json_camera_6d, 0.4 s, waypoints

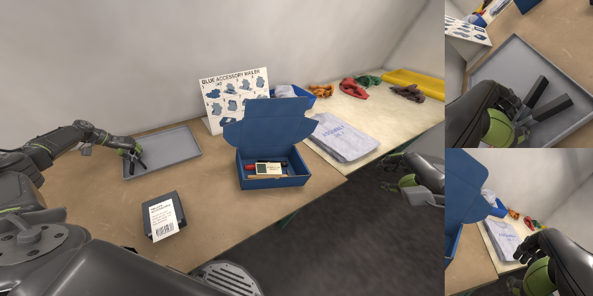R 418 72 394, 13 35 93, 28 -91 31, 29, tips 15 25 124, 21 69 125, 4 69 125, -12 69 121, -27 71 109. L -422 48 734, 3 68 73, -93 28 -22, 18, tips 16 -30 124, 21 -67 125, 4 -59 125, -12 -59 121, -27 -61 109. Base. Head 18 46. Camera 584, 0 -69 -72
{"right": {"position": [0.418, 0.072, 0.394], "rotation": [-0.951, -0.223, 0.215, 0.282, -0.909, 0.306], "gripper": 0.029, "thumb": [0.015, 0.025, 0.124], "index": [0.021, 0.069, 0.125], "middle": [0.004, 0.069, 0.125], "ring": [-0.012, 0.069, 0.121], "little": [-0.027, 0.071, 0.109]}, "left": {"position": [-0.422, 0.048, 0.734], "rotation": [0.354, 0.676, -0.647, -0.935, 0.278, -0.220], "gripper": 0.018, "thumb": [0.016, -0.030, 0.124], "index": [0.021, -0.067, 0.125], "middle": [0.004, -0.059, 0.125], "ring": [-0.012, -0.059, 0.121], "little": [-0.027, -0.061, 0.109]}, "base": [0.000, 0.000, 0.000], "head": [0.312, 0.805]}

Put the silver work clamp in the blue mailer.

{"right": {"position": [0.419, 0.072, 0.394], "rotation": [-0.951, -0.224, 0.214, 0.283, -0.909, 0.305], "gripper": 0.030, "thumb": [0.015, 0.025, 0.124], "index": [0.021, 0.069, 0.125], "middle": [0.004, 0.069, 0.125], "ring": [-0.012, 0.070, 0.122], "little": [-0.027, 0.071, 0.109]}, "left": {"position": [-0.421, 0.034, 0.720], "rotation": [0.354, 0.675, -0.647, -0.935, 0.278, -0.220], "gripper": 0.003, "thumb": [0.018, -0.051, 0.117], "index": [0.021, -0.055, 0.122], "middle": [0.004, -0.054, 0.123], "ring": [-0.012, -0.057, 0.120], "little": [-0.027, -0.060, 0.110]}, "base": [0.000, 0.000, 0.000], "head": [0.312, 0.805]}
